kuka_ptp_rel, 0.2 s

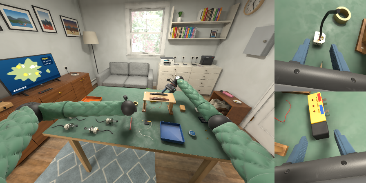R joints 63 31 -40 56 -81 103 -85, 966 -291 59, -21 70 -68, 96 28 0, 60. L joints 79 37 -91 125 -148 91 92, 733 54 55, 72 6 -69, 8 -100 0, 45. Torso joints 562. Camera 156 -3 548, 87 -2 -49, -2 -100 0

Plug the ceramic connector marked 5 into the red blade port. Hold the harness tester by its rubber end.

R: PTP_REL {A1 -0.85, A2 -0.31, A3 -0.19, A4 0.85, A5 -0.17, A6 -0.96, A7 0.37}
L: PTP_REL {A1 -0.63, A2 0.10, A3 -0.29, A4 -1.51, A5 -0.77, A6 -1.52, A7 -0.59}
